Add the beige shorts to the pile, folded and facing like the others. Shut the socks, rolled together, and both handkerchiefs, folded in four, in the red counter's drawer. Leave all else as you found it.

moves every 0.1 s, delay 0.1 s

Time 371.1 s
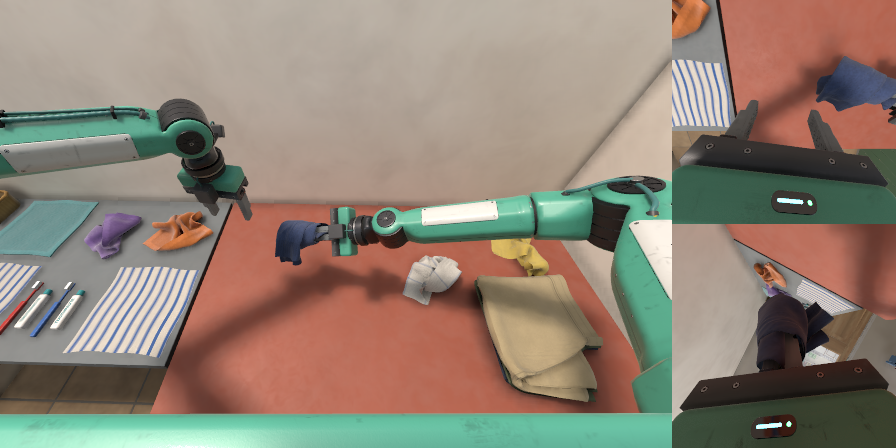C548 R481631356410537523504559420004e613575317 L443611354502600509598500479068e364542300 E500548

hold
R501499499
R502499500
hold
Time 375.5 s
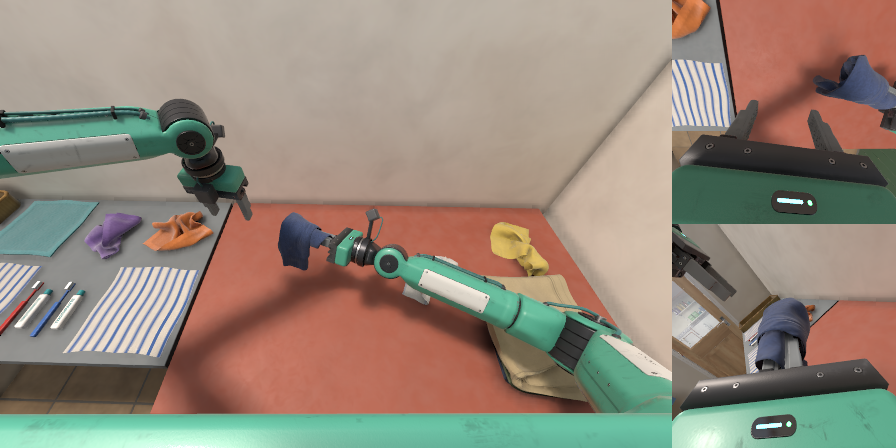C548 R482629357409504542540536584004e612627285 L443611354502600509598500479068e364542300 E500548

R500498499543498481500
R500498499543498481500
R501498499542498481500
R500499498543498481500
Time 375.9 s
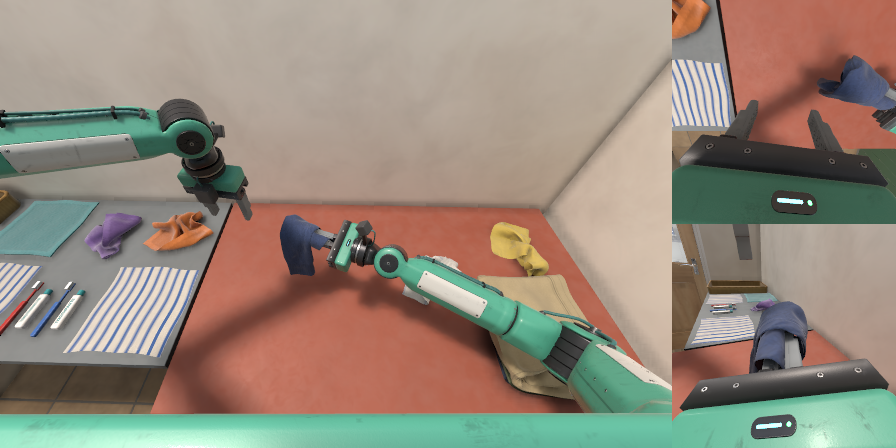C548 R482629358409504542538467586004e610630283 L443611354502600509598500479068e364542300 E500548

R500498498544498481500
R500498498543498481500e499501501
R500498498543498480500e495507495
R500499498543498481500e495506495
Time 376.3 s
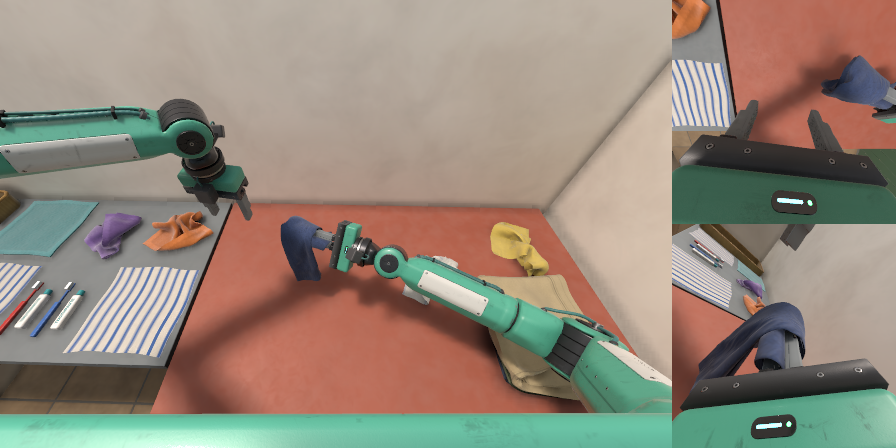C548 R482629357409504542518414548004e611629284 L443611354502600509598500479068e364542300 E500548

R500499498543498481500
R500498499543498481500
R500498499542498481500
R501498499536498484500e500498503
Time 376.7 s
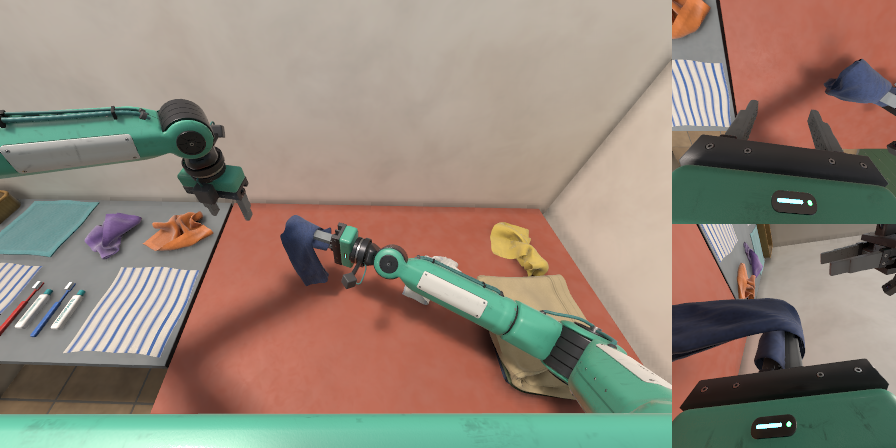C548 R482629357409504542490401487004e610630284 L443611354502600509598500479068e364542300 E500548

R500499498527499488500
R500498498516499493500
R500498498
R500498499501500500500
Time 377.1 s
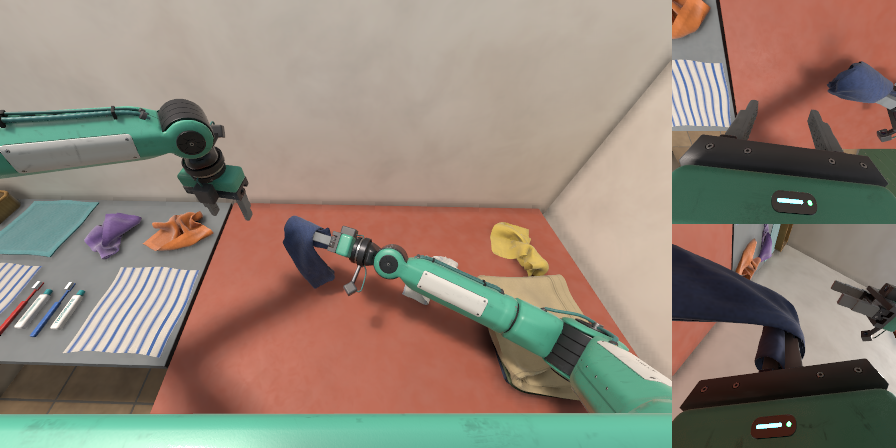C548 R482629357409504542473418449004e611629284 L443611354502600509598500479068e364542300 E500548

hold
hold
hold
hold
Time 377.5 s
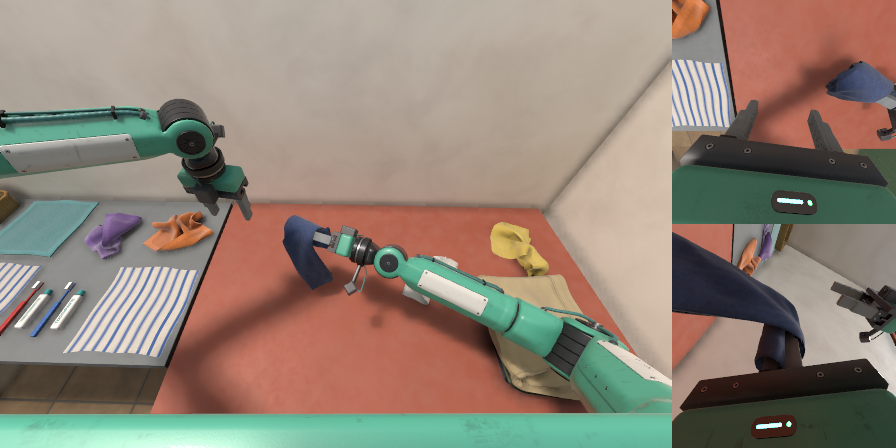C548 R482629358409504542473418449004e611629284 L443611354502600509598500479068e364542300 E500548

hold
hold
hold
hold
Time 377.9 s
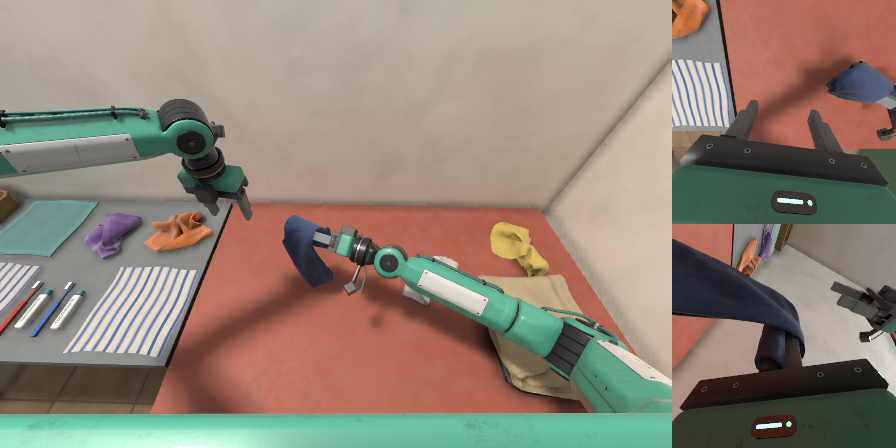C548 R482629358409504542473418449004e611629284 L443611354502600509598500479068e364542300 E500548

hold
hold
hold
hold
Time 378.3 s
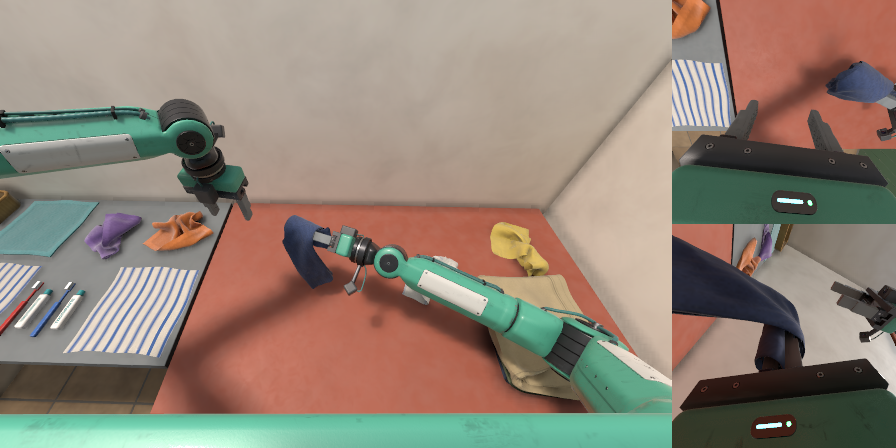C548 R482629358409504542473418449004e611629284 L443611354502600509598500479068e364542300 E500548

hold
hold
R500498498507500497500e503493507
R500498498513500494500e512470526
R501498499519499491500e513462531
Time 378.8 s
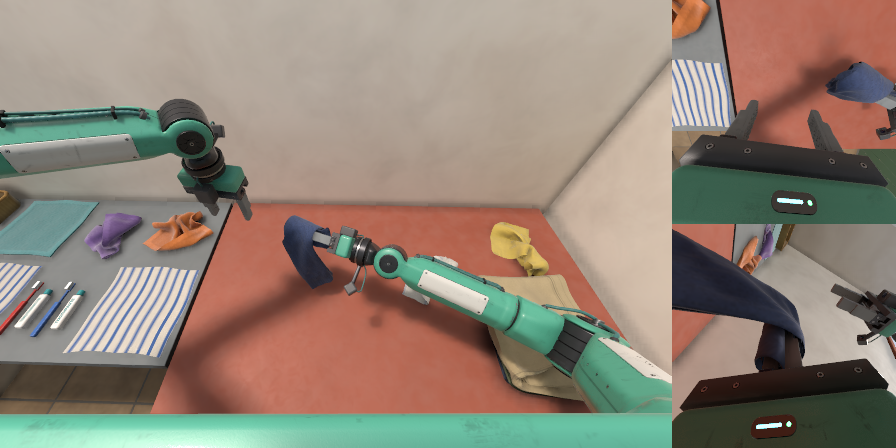C548 R482629357409503542471423443004e611628285 L443611354502600509598500479068e364542300 E500548

R501498499528498487500
R500499497535498484500
R500498497538498484500
R500498497538498483500
